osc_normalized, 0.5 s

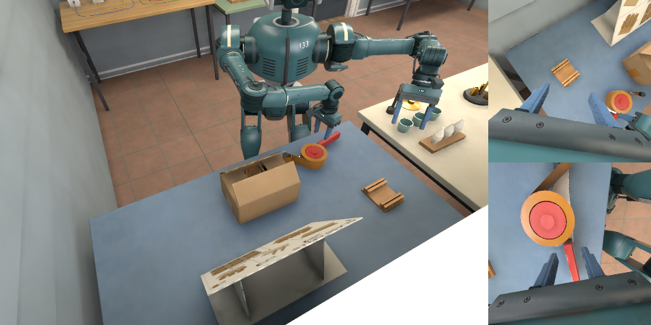R 265 158 101, 0 -2 -100, -79 -61 1, 45. L 416 385 278, 46 -17 -87, -37 -93 -1, 75. Base. Camera 1138 -144 891, -67 -2 -74, 0 100 -2

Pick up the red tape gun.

[0.000, 0.000, 0.000, 0.000, 0.000, 0.000, 0.18, 0.000, 0.000, 0.000, 0.000, 0.000, 0.000, -0.36, 0.007, 0.038, -0.027]
